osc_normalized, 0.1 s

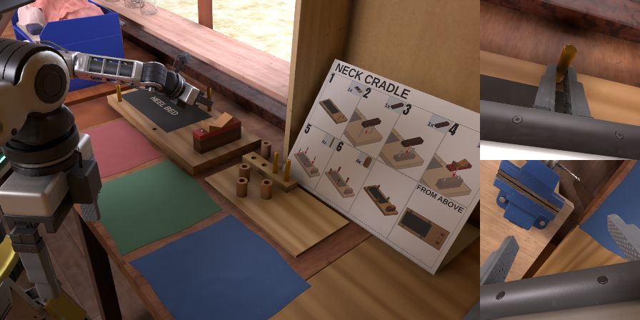R 302 -159 1156, 0 0 -100, 0 100 0, 110. L 338 643 950, 56 57 -60, 70 -71 -1, 11. Base. Camera 520 -501 1517, -6 83 -56, 100 8 1

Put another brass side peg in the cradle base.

[0.000, 0.000, 0.000, 0.000, 0.000, 0.000, -1.00, -0.001, 0.005, -0.009, 0.000, 0.000, 0.000, 1.00, 0.000, 0.000, 0.000]
